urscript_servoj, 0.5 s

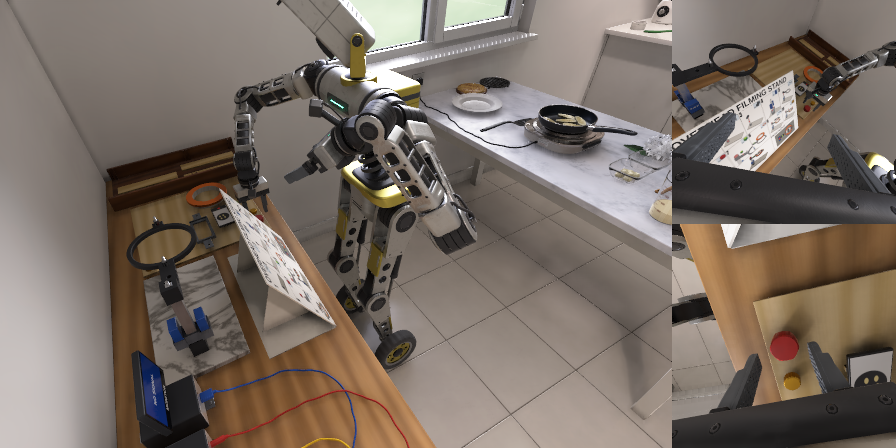R joints 66 47 -98 110 -115 72 -23, 367 -185 54, 0 0 -100, 100 1 0, 56. L joints 22 61 26 131 -67 92 -2, 327 237 446, 40 -70 -59, -84 -54 8, 110. Torso joints 477. Base. Camera 596 893 849, -35 -69 -64, -87 49 -5
servoj([1.1452, 0.8270, -1.7055, 1.9121, -2.0093, 1.2638, -0.4062]) # right
rq_move(126) # right
servoj([0.3912, 1.0708, 0.4496, 2.2906, -1.1633, 1.6012, -0.0405]) # left
rq_move(0) # left
set_torso([0.477])
set_base([0.000, 0.000, 0.0000])

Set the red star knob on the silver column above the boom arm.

servoj([1.0878, 0.7929, -1.7263, 1.8366, -2.0576, 1.2027, -0.4167]) # right
